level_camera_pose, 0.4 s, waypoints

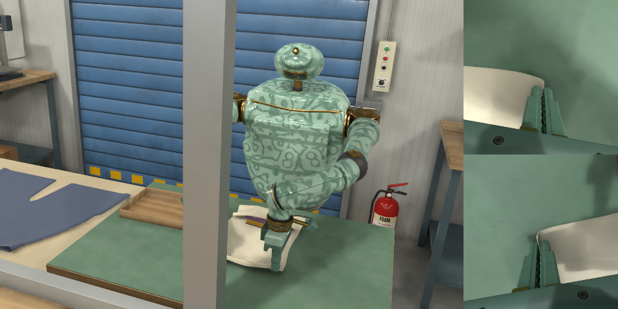R -41 720 1107, -1 100 0, 36 0 93, 2. L 147 720 1039, 0 100 0, -35 0 -94, 2. Base. Camera 745, 1 36 93, 100 -4 0
R490680527499600500536500593002 L537680510500600500465500406002 B500500500

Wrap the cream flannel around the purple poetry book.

R494663538499600501536500593000 L540664520500600500465500406000
